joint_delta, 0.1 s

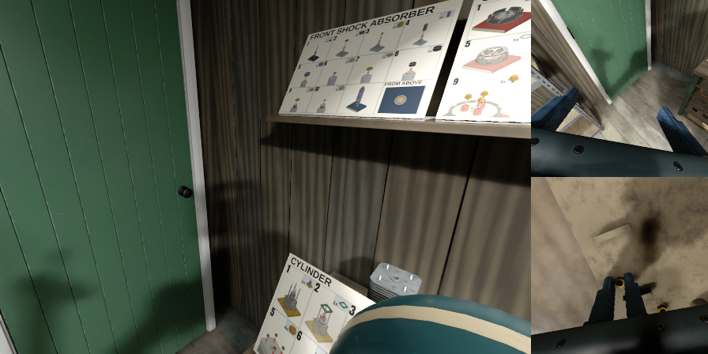R joints -52 -8 91 77 -126 78 -95, -296 -479 23, 0 0 -100, -21 -98 0, 14. L joints 29 61 13 131 -92 83 -21, 418 265 499, 68 -51 -53, -73 -55 -41, 110. Torso joints 479. Base. Head -50 17. Camera 89 -71 693, 62 -73 -29, -76 -64 0

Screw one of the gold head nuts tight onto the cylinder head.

R500500500500500500500486 B500500500
